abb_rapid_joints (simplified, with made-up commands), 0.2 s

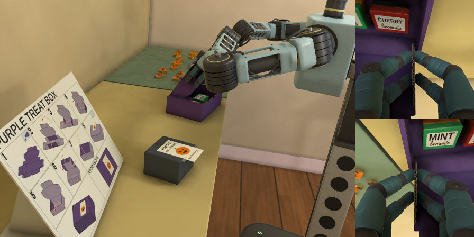R joints 75 42 -81 122 -132 88 172, 489 -102 1002, 53 1 -85, 5 100 4, 0, tips 19 -5 131, 19 8 131, -19 7 130, -19 -6 130. L joints 68 41 -75 123 -135 93 172, 483 106 998, 53 1 -85, -10 99 -5, 0, tips 19 4 130, 19 -9 130, -19 -8 129, -19 6 130. Torso joints 732. Base. Camera -6 1307 1406, 37 -84 -40, -89 -44 8
T_ROB_R: MoveAbsJ [74.6,41.6,-80.6,122.4,-131.7,88.5,171.7], v10, fine, tool0;
T_ROB_R: g_MoveTo 0.0;
T_ROB_R: Set_thumb [18.6,-5.1,130.5];
T_ROB_R: Set_index [18.6,7.9,130.8];
T_ROB_R: Set_middle [-18.6,7.4,129.7];
T_ROB_R: Set_ring [-18.6,-6.2,130.1];
T_ROB_L: MoveAbsJ [68.2,40.5,-74.9,123.5,-135.3,93.2,172.4], v10, fine, tool0;
T_ROB_L: g_MoveTo 0.0;
T_ROB_L: Set_thumb [18.7,4.3,129.9];
T_ROB_L: Set_index [18.6,-9.1,129.9];
T_ROB_L: Set_middle [-18.6,-7.8,129.2];
T_ROB_L: Set_ring [-18.6,5.8,129.8];
Set_torso [732.0];
Set_base [0.0,0.0,0.0];

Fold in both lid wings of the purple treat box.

T_ROB_R: MoveAbsJ [62.8,43.1,-78.1,129.4,-150.7,89.5,173.9], v300, fine, tool0;
T_ROB_R: Set_thumb [18.5,9.1,123.0];
T_ROB_R: Set_index [18.6,-15.1,117.8];
T_ROB_R: Set_middle [-18.6,-8.6,121.7];
T_ROB_R: Set_ring [-18.6,13.1,119.2];
T_ROB_L: MoveAbsJ [56.9,41.2,-73.2,130.1,-154.2,94.4,174.0], v300, fine, tool0;
T_ROB_L: Set_thumb [18.6,-7.7,123.5];
T_ROB_L: Set_index [18.6,9.8,120.2];
T_ROB_L: Set_middle [-18.6,8.6,120.6];
T_ROB_L: Set_ring [-18.6,-12.9,119.0];
Set_base [0.2,0.2,0.0];
